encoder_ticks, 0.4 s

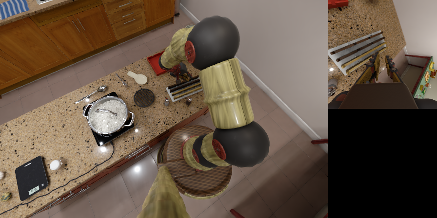R joints -12 2 53 93 -54 49 59, 527 -69 204, 11 -60 -79, -12 -80 59, 18. Torso joints 409. Base. Camera 33 184 964, 35 -6 -93, -15 -99 0
1915,2070,2645,3103,1432,2605,2720,18,409,0,0,2048

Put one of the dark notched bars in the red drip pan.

1937,2072,2651,3064,1485,2591,2844,18,409,0,0,2048
